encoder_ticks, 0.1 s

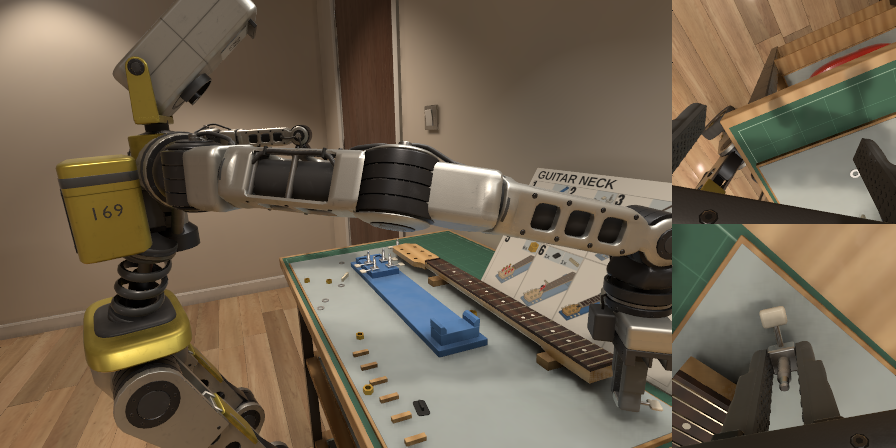R joints 87 63 -112 37 -71 74 25, 435 -630 44, 0 0 -100, -80 -60 1, 19. L joints 99 52 -97 92 -85 90 -104, 483 279 164, 0 0 -100, 60 -80 0, 110. Torso joints 390. Base. Camera -76 -794 402, 51 82 -26, 84 -54 -8
3034,2767,769,2472,1245,2887,2329,19,3176,2642,940,3090,1086,3066,864,110,390,0,0,2048

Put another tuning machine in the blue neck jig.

3112,2799,765,2544,1196,2934,2375,0,3176,2642,940,3090,1086,3066,864,110,390,0,0,2048
